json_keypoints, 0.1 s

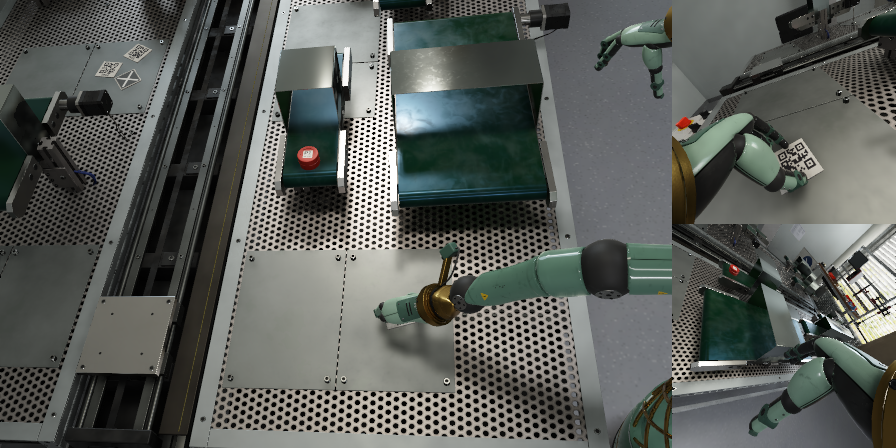R 438 29 295, 0 0 -100, 100 0 0, 81, tips 13 -10 103, 18 89 104, 3 90 105. L 518 462 16, 37 -21 -91, -48 -88 1, 26, tips 13 -12 105, 13 -62 105, 5 -38 52. Camera 79 792 1028, 52 -30 -80, -64 -75 -14
{"right": {"points": [438.1, 29.0, 415.3, 387.6, 28.9, 295.4, 488.2, 29.0, 295.2], "thumb": [12.6, -10.3, 103.3], "index": [17.8, 89.0, 104.3], "middle": [3.4, 89.6, 105.3]}, "left": {"points": [473.8, 487.3, 124.3, 507.3, 442.3, 15.9, 529.2, 482.4, 15.6], "thumb": [12.9, -11.9, 104.5], "index": [12.6, -62.5, 105.2], "middle": [5.2, -37.9, 52.3]}}

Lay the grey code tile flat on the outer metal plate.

{"left": {"points": [474.0, 487.1, 126.5, 506.7, 440.8, 18.0, 529.9, 483.3, 17.7], "thumb": [12.9, -6.9, 105.5], "index": [12.6, -70.5, 106.2], "middle": [5.2, -36.9, 57.3]}}
